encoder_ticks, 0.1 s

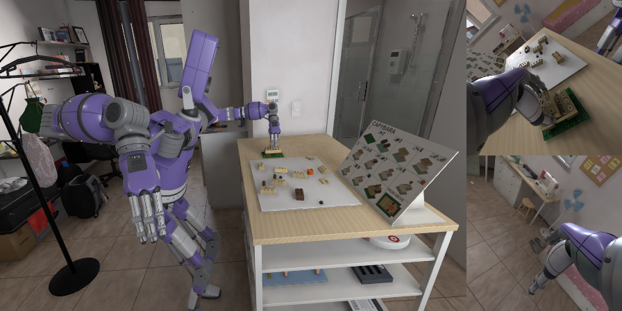R joints 87 142 -52 121 -88 68 -132, 209 -572 266, 0 0 -100, 54 -84 1, 96, tips 15 -12 123, 21 106 124, 4 106 125, -13 107 122. L joints 63 78 -32 83 116 -87 -78, 426 419 75, 0 0 -100, -20 98 0, 57, tips 17 -10 125, 24 -82 125, 6 -82 125, -10 -43 55. Torso joints 435. Base. Camera 457 -927 553, -19 91 -38, 98 18 -6
3042,3667,1452,3421,1043,2823,549,96,15,-12,123,21,106,124,4,106,125,-13,107,122,2765,2932,1688,2994,3365,1053,1162,57,17,-10,125,24,-82,125,6,-82,125,-10,-43,55,435,0,0,2048

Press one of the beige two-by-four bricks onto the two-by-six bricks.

3042,3667,1452,3421,1043,2823,549,96,15,-12,123,21,106,124,4,106,125,-13,107,122,2763,2930,1687,2990,3365,1047,1150,42,20,-54,113,22,-59,121,5,-60,119,-10,-43,55,435,0,0,2048
